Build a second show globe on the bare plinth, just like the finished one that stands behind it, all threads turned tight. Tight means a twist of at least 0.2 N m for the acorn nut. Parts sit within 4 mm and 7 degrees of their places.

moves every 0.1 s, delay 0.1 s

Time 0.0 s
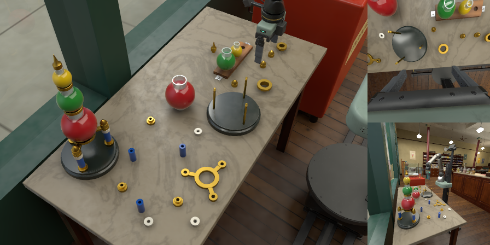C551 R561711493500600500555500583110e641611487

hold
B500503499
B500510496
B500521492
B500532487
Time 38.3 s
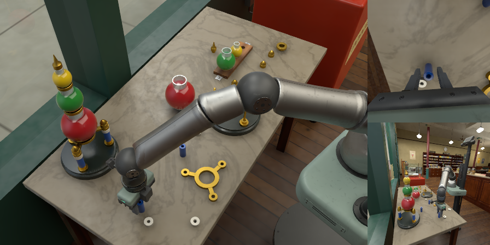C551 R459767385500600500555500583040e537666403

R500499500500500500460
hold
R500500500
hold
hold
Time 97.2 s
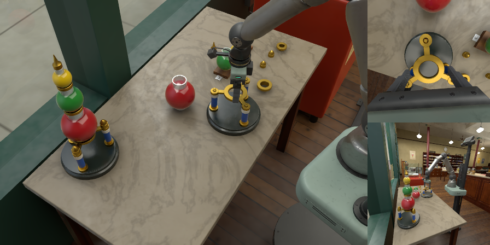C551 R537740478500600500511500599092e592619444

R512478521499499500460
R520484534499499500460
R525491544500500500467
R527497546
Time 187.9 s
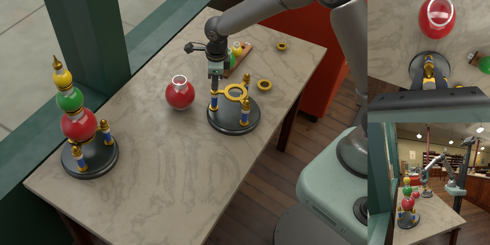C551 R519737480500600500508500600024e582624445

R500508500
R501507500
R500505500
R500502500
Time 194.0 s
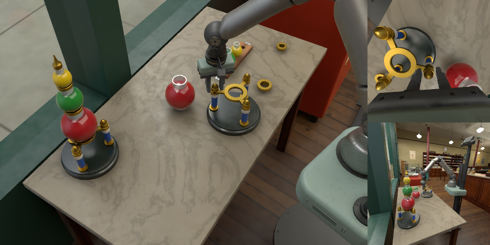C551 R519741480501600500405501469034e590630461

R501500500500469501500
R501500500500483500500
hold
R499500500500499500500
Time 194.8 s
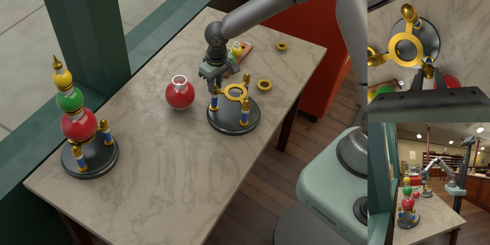C551 R519741480500600500425500433024e593632465

hold
R500500500500513500500
R500500500500535500500
R500500500500549500500
R500500500500553500500
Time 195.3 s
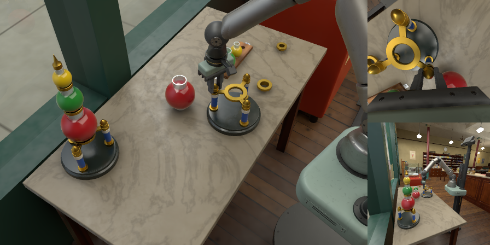C551 R519741480500600500411500454025e591631463

R500500500500554500500
R500500500500554500500
R500500500500554500500
R500500500500554500500
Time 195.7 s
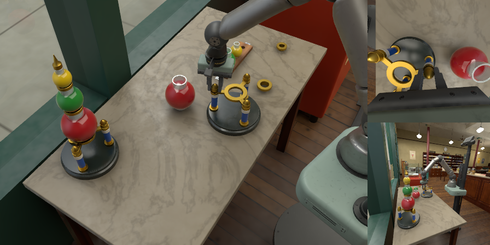C551 R519741480500600500406500534025e587628456

R500500500500554500500
R501500500500554500500
R501500500500554500500
R501500500500554500500
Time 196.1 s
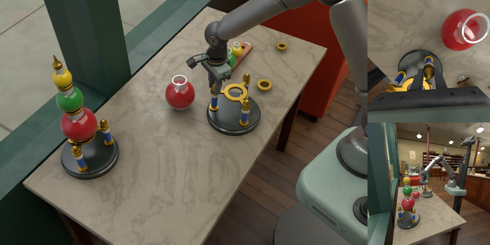C551 R519741480500600500461500592025e583626450

R501500500500554500500
R501500500500554500500
R501500500500554500500
R501500500500554500500
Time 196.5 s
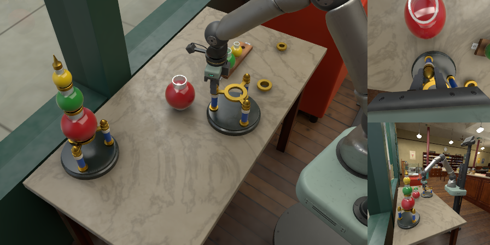C551 R519741480500600500542500591025e579625444

R501500500500554500500
R501500500500554500500
R501500500500554500500
R500500500500554500500
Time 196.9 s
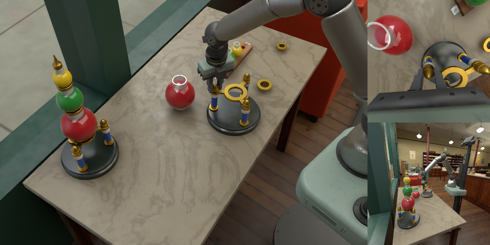C551 R519741480500600500595500531025e575625438

R500500500500554500500
R500500500500554500500
R500500500500554500500
R500500500500554500500
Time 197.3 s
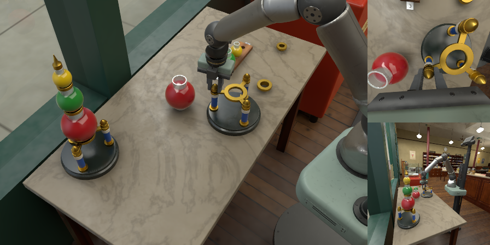C551 R519741480500600500587500450025e571626432

R500499500500554500500
R500499500500554500500
R500499500500554500500
R500499500500554500500
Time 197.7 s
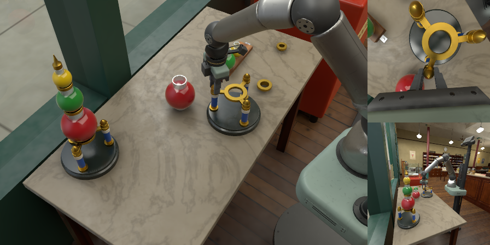C551 R519741480500600500522500402025e566628426

R500499500500541500500
R500499500500519500500
hold
hold
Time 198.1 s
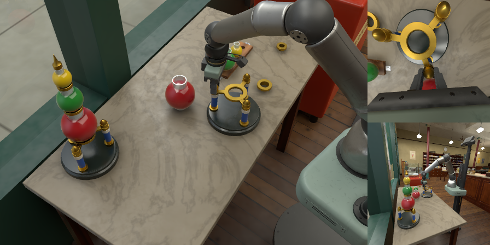C551 R519742480500600500465500406025e563630421

R500499500500500500500
hold
R500499500500500500510
hold
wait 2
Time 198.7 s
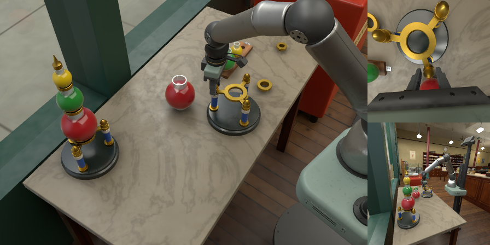C551 R519741480500600500464500407035e563630421

R500501500500488500500
R500501500500466500500
R501500500500452500500
R501499500500448500500
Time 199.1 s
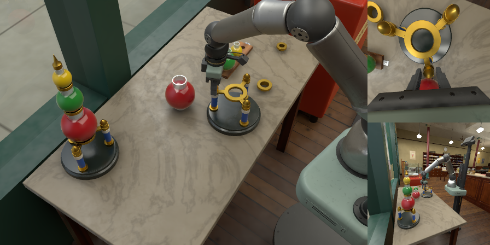C551 R519741480500600500488500401035e564629423

R500499500500447500500
R499500500500447500500
R499500500500448500500
R500500500500448500500
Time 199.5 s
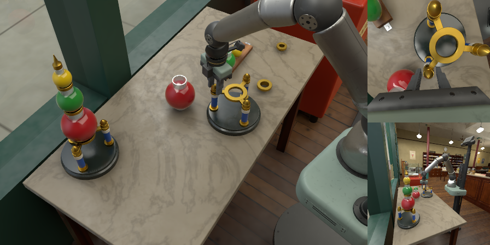C551 R519741480500600500563500422035e569627429

R500500500500447500500
R500500500499447500500
R500500500499447500500
R500500500500448500500
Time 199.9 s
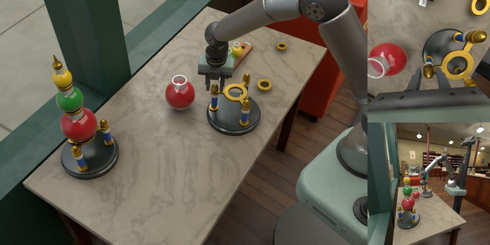C551 R519741480500600500600500492035e573626435

R500500500500448500500
R500500500500447500500
R501500500500447500500
R501500500500448500500
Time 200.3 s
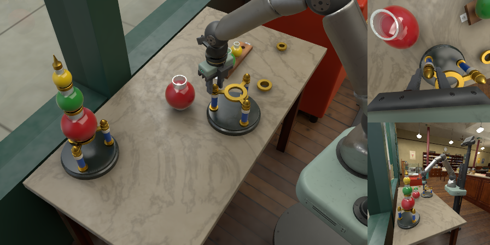C551 R519741480500600500575500567035e577625441

R500500500500448500500
R499500500500447500500
R500500500500447500500
R500500500500448500500
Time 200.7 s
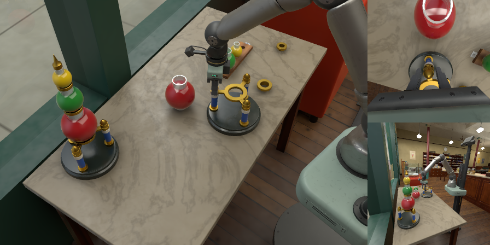C551 R519741480500600500503500600035e581626447

R500500500500448500500
R500500500500447500500
R500501500500447500500
R500500500500447500500
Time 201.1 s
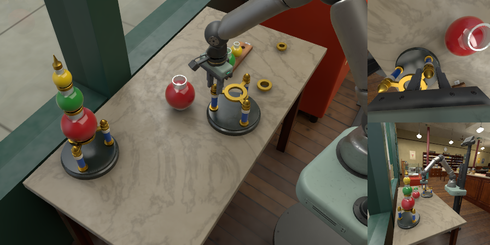C551 R519741480500600500430500572035e585627453

R500500500500448500500
R500500500500448500500
R500500500500447500500
R500500500500447500500
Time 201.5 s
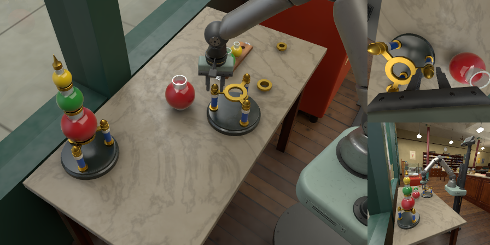C551 R519741480500600500400500499035e589629459

R500501500500456500500
R500501500500470500500
R501501499499483500500
R500501500
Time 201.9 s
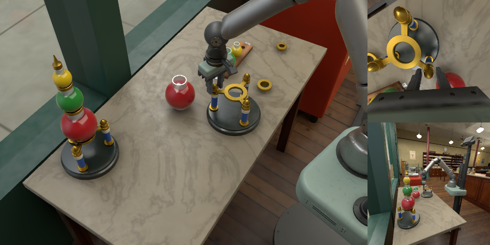C551 R519741480500600500421501438035e592632465

R500500501500499500500
R500500500
R500500500500500500465
R500500500
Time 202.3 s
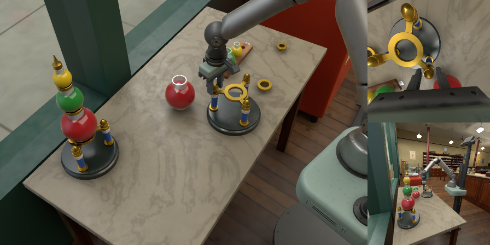C551 R519742480500600500425500434035e593632466

hold
hold
R500500500500513500500
R500500500500535500500
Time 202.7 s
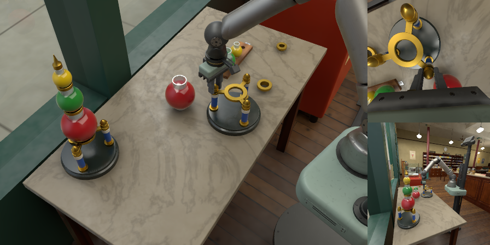C551 R519742480500600500424500436024e593632466

R500500500500549500500
R500500500500553500500
R500500500500554500500
R500500500500554500500
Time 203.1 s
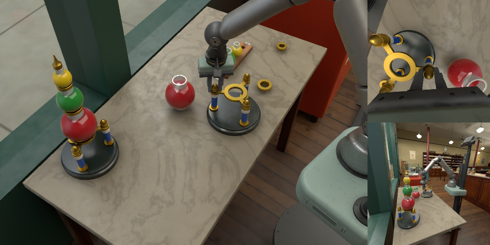C551 R519742480500600500400500503024e589629460

R500500500500554500500
R500500500500554500500
R501500500500554500500
R501500500500554500500
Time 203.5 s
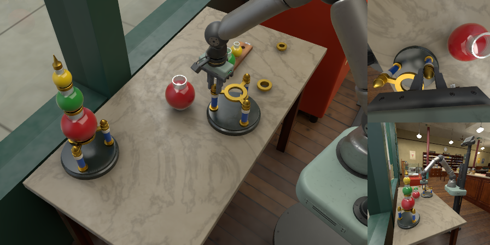C551 R519742480500600500435500576024e585627453

R501500500500554499500
R501500500500554499500
R501500500500554500500
R501500500500554500500
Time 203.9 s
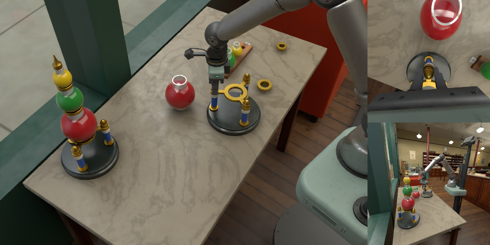C551 R519742480500600500512500599024e581626447

R501499500500554499500
R501499500500554499500
R501499500500554500500
R501499500500554500500
